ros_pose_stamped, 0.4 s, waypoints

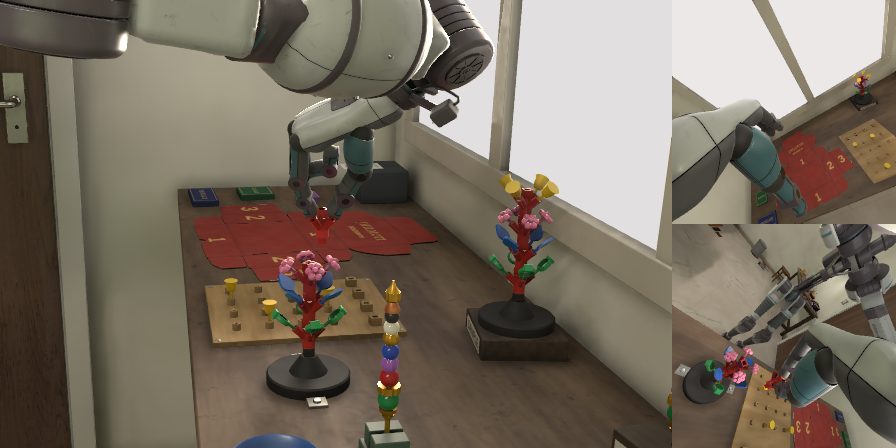R 708 -199 203, 0 35 -94, -97 24 9, 0, tips 22 44 153, 24 72 155, 9 55 79. L 611 251 537, 0 0 -100, -100 0 0, 119, tips 22 14 152, 30 -130 154, 6 -130 154. Camera 481 -1182 463, 23 93 -27, 97 -24 2
right_pose: {position: {x: 0.7083, y: -0.1990, z: 0.2028}, orientation: {x: -0.600, y: 0.780, z: 0.143, w: 0.108}}
right_gripper: {position: 0.0000}
right_thumb: {thumb_x: 0.0216, thumb_y: 0.0437, thumb_z: 0.1529}
right_index: {index_x: 0.0244, index_y: 0.0717, index_z: 0.1549}
right_middle: {middle_x: 0.0089, middle_y: 0.0552, middle_z: 0.0786}
left_pose: {position: {x: 0.6105, y: 0.2510, z: 0.5374}, orientation: {x: 0.707, y: -0.707, z: 0.001, w: 0.001}}
left_gripper: {position: 0.1190}
left_thumb: {thumb_x: 0.0215, thumb_y: 0.0136, thumb_z: 0.1519}
left_index: {index_x: 0.0299, index_y: -0.1296, index_z: 0.1536}
left_middle: {middle_x: 0.0058, middle_y: -0.1301, middle_z: 0.1545}

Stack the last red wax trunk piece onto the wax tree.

right_pose: {position: {x: 0.6850, y: -0.2506, z: 0.2199}, orientation: {x: -0.650, y: 0.739, z: 0.152, w: 0.094}}
right_thumb: {thumb_x: 0.0227, thumb_y: 0.0539, thumb_z: 0.1498}
right_index: {index_x: 0.0259, index_y: 0.0617, index_z: 0.1518}
right_middle: {middle_x: 0.0089, middle_y: 0.0553, middle_z: 0.0786}
left_pose: {position: {x: 0.6106, y: 0.2510, z: 0.5371}, orientation: {x: 0.707, y: -0.707, z: 0.001, w: 0.001}}
